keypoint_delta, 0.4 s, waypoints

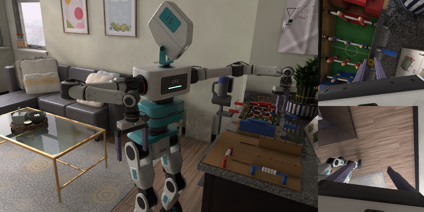R -108 577 972, 0 100 0, -76 0 -65, 128. L 789 541 1454, 0 100 0, 100 0 -10, 25. Base. Camera 655, 1 34 94, 100 -2 0

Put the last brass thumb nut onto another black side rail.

R501500500 L501502499472500495526500506 B500500500
